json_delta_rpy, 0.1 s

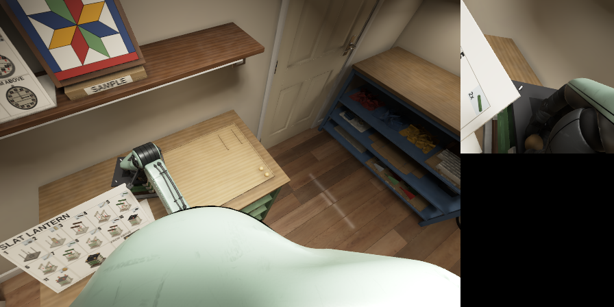R 576 220 189, -1 0 -100, 73 68 0, 15, tips 19 39 148, 32 73 150, 8 73 149, -13 48 73. Base. Camera 96 -23 936, 52 -18 -83, -33 -95 0

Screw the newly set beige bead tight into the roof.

{"arm": {"rotation": {"roll": 0.0, "pitch": -0.1, "yaw": -7.6}, "grip": 0.00, "ring": {"ring_x": 0.0, "ring_y": 0.5, "ring_z": -1.0}}}
